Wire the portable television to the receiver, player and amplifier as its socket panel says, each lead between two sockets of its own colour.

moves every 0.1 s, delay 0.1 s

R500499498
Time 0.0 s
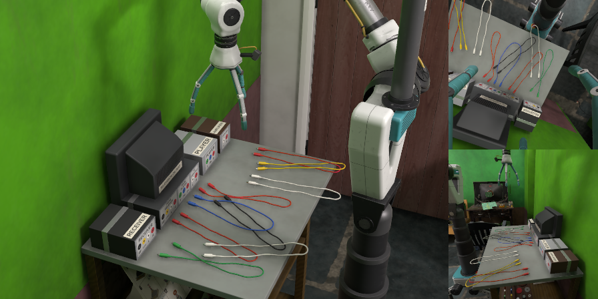C534 R500750666500600500449500414175t500404700i583548700m417548700e573659714

B495499502
B484498508
B469496515
B456493521
B448492524
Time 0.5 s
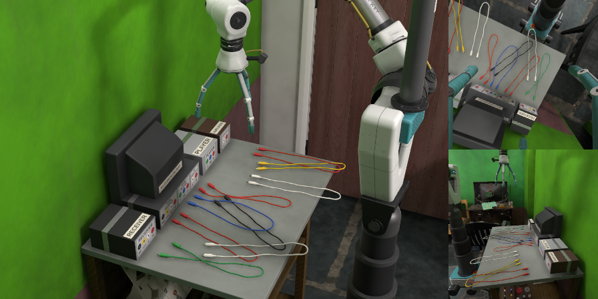C534 R506750659501600500451500413175t500404700i583548700m417548700e577659710

B446492525
B450493523
B460494519
B474496512
B489499505
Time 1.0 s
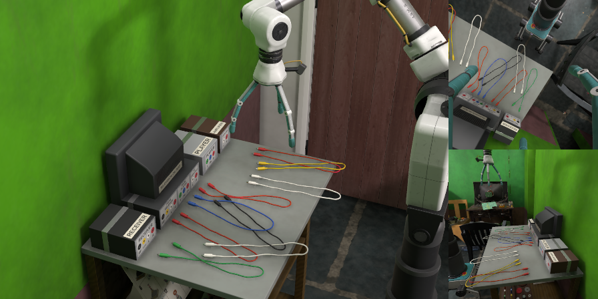C534 R528749642500600500458500409175t500404700i583548700m417548700e594659699

hold
hold
R501499497
hold
hold
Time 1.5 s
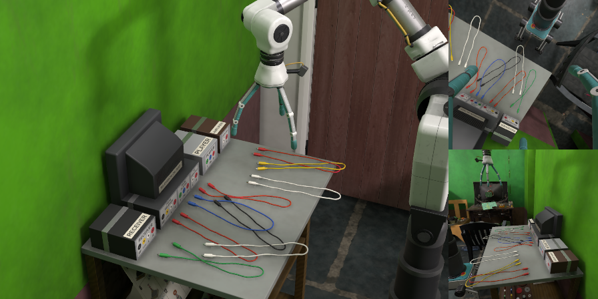C534 R529750640500600500459500409175t500404700i583548700m417548700e596659697

hold
hold
hold
hold
R501501498
R500505499e498511505
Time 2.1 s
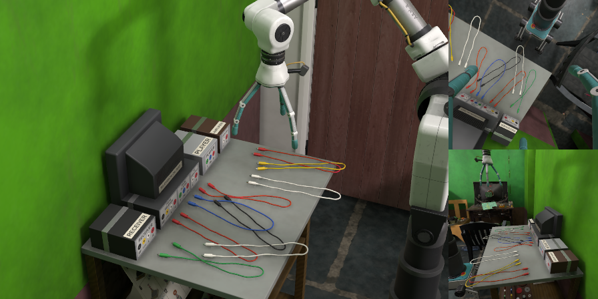C534 R529750641500600500459500409175t500404700i583548700m417548700e596659697

R500513499e496521507
R500521499e495530509
R501528498e494535509
R501532498e493537509
R500530498e494536508
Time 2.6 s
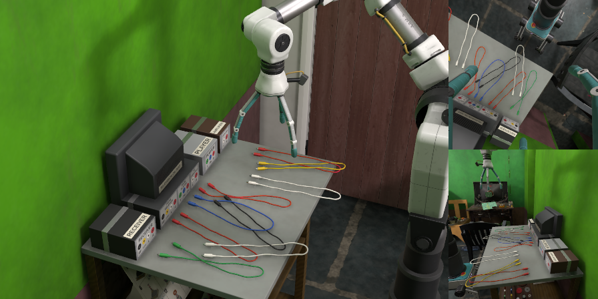C534 R529756641500600500459500409175t500404700i583548700m417548700e595667699

R500527499e495534507
R500526499e495533507
R501526498e495532507
R501524498e495531506
R500525498e495532507
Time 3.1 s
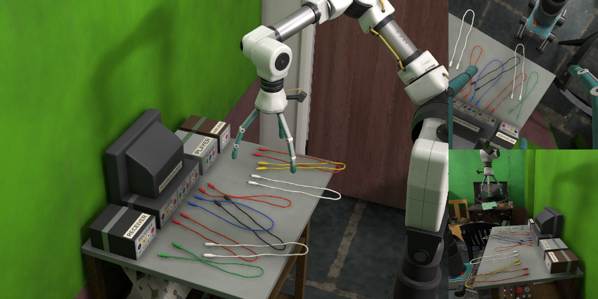C534 R529769641500600500459500409175t500404700i583548700m417548700e592682702

R500525498e495532507
R500525499e494533508
R501525498e494533508
R501525498e493534509
R501523499e493534509
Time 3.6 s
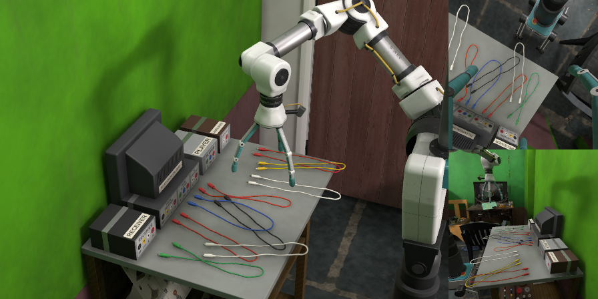C534 R529781641500600500459500409175t500404700i583548700m417548700e590695705

R501517499e494532509
R501509498e495524508
Re497514506
hold
hold
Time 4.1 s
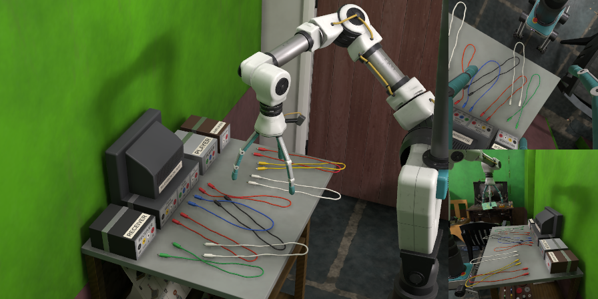C534 R529787641500600500459500409175t500404700i583548700m417548700e588706707

hold
Rt500504500i496498500m504498500
Rt500508500i492496501m508496501
Rt500527506i475486507m525486507
Rt500529506i475485506m525485506
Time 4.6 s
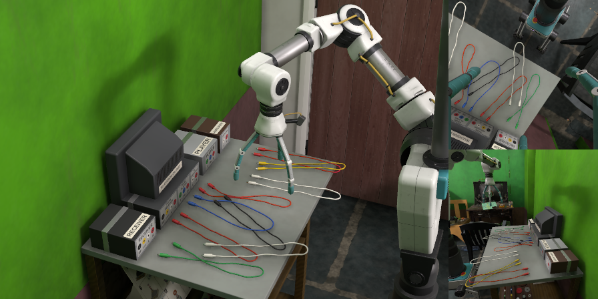C534 R529787641500600500459500409170t500408700i579546700m421546700e588706707

Rt500529504i475485504m525485504
Rt500529502i475485502m525485502
Rt500529500i475486500m525486500
R501499499t500529498i476486498m524486498
Rt500528496i484491497m516491497
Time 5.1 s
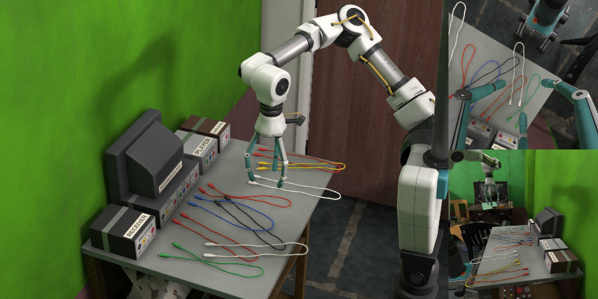C534 R529787641500600500459500409075t500457706i539522707m461522707e588706707

Rt500528494i488493496m512493496
Rt500527492i491495496m509495496
Rt500526490i493496496m507496496
Rt500525488
Rt500524487
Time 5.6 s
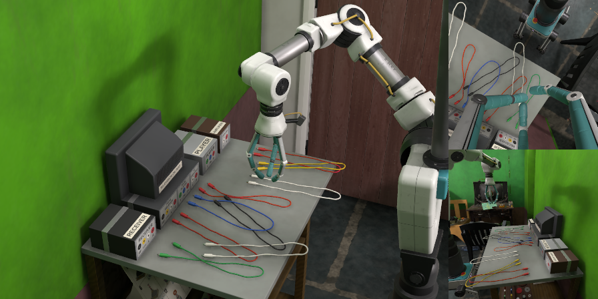C534 R529787641500600500459500409015t500503696i517510701m483510701e588706708

Rt500523486
Rt500522484
R501499497t500520483
Rt500517483
Rt500512485
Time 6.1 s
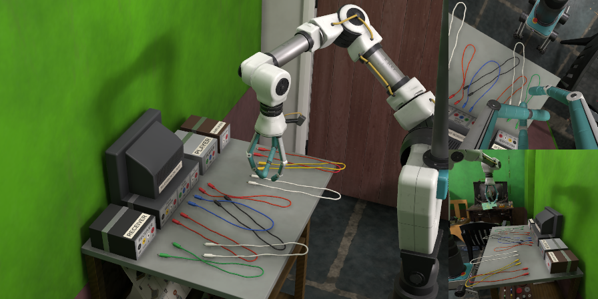C534 R529787641500600500459500409040t500544669i515509700m485509700e588706708

Rt500507488
hold
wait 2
R501499498
R501501496499498500500
R501503491496496500500
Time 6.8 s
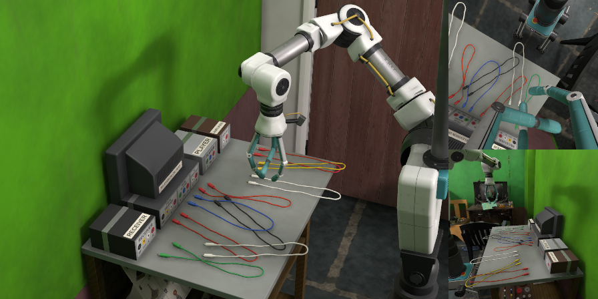C534 R529787640500600500459500409047t500553654i515509700m485509700e588706707

R501507486493493501500e499509508
R501509480489490502500e499512511
R503512474486487502500e498515513
R504513467483484503500e498520517
R504512462479482505500e498524519
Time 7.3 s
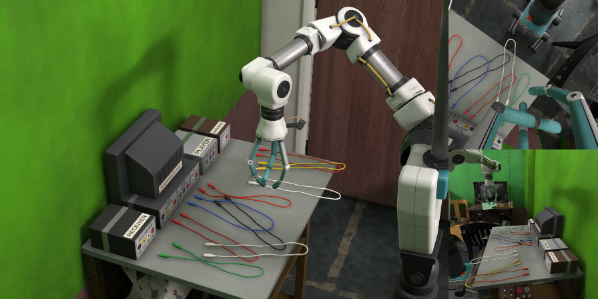C534 R530790634499599489470489405047t500553654i515509700m485509700e587710710

R505510457476481507500e498529522
R506506454473480510500e500531524
R507502451471480513500e501535526
R506496451469481516500e503539528
R505489452468484519500e504543528
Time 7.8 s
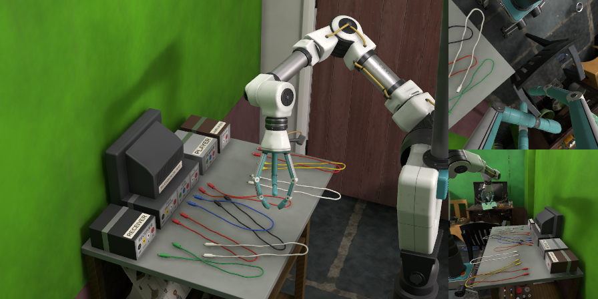C534 R531794616497591459496459409047t500553654i515509700m485509700e586720718

R502482456467487522500e506547529
R500476462467491525500e509549529
R496471471468496527500
R491467481470501529500e515551527
R486466492473507530500e519552527
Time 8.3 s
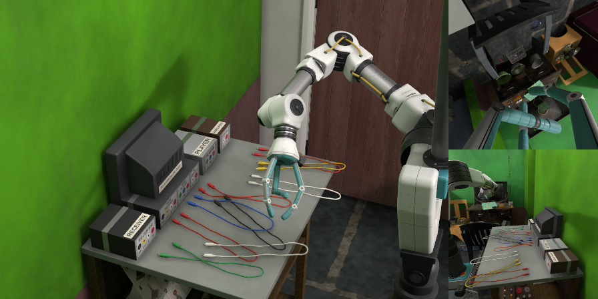C534 R531784594484556418535426443047t500553654i515509700m485509700e588738729

R480468504477514529500e520549523
R470476512480520524500e515552517
R457488516483526516500e506552509
R444498520486529508500e496552500
R435506527491532502500e491551495
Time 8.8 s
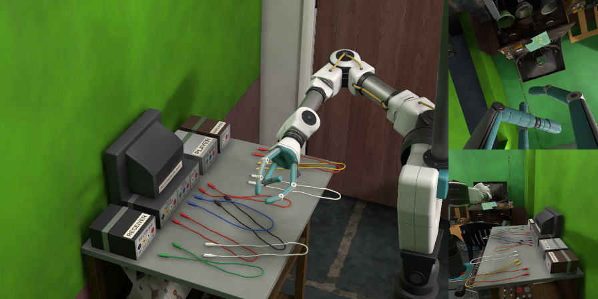C534 R519769595453515413554427458047t500553654i515509700m485509700e594757736

R431514539496534496500e491549492
R430523557497537488500e497546494
R431532584493542478500e506542498
R437541609487545470500e515538503
R452550622483546466500e521534506
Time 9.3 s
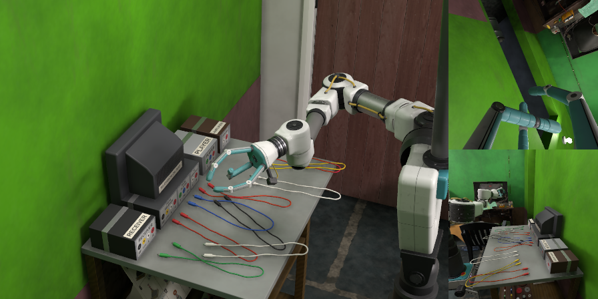C534 R487776617418514445522419446047t500553654i515509700m485509700e591776734

R472559622483545465500e523530507
R492563613484542465500e522526506
R509565601486538466500e521522506
R522563587487533468500e520519505
R531558573489528470500e520517505
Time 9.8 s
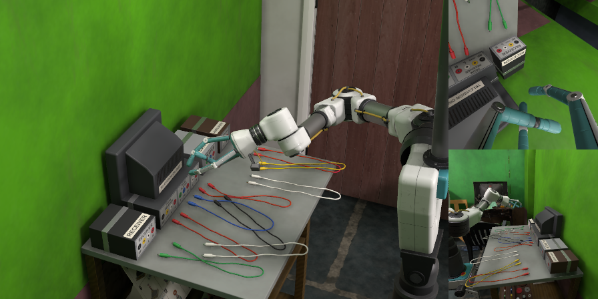C534 R476803669414551492452416474047t500553654i515509700m485509700e600788737

R537551558491524472500e517514504
R538543546492520475500e515512503
R536535535494516478500e512510502
R532527527495512482500e511508502
R527520519496509486500e509505502
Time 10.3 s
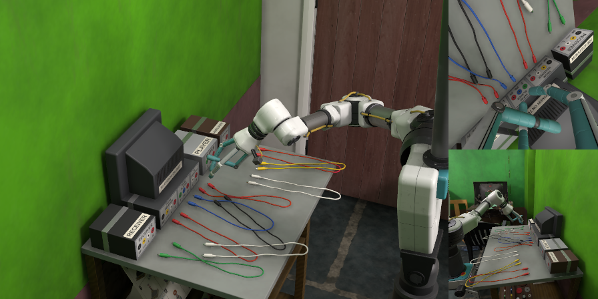C534 R492827696441580507420441507047t500553654i515509700m485509700e608795738

R519513512498507490500e507503502
R511507506499504494500e504502501
R505503502
R502500500
hold
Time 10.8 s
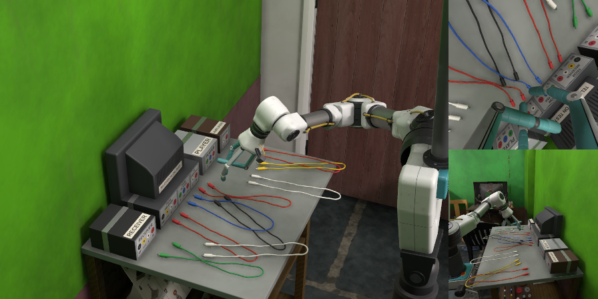C534 R501834702454588509413453517047t500553654i515509700m485509700e610796739

hold
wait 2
R496503500
R490508502500502501500
R483516504501506503500
R477522504502512506500
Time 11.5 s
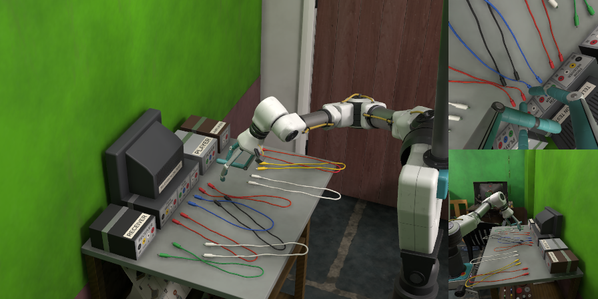C534 R499835703454588509413453517047t500553654i515509700m485509700e609797738

R475525505503516508500
R473524504504518509500
R473523505504518509500
R472521505504517509500
R476518505503513507500
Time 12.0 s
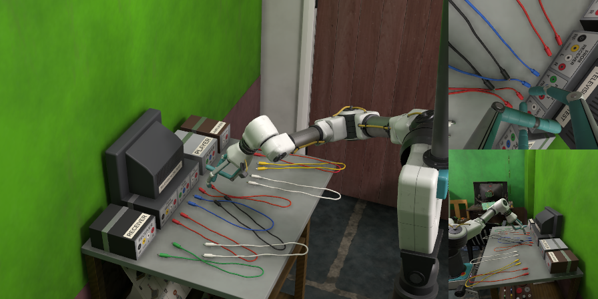C534 R490844706449584521422445531047t500553654i515509700m485509700e603805732

R481512504
R489506503
R496502501501501501500
hold
hold
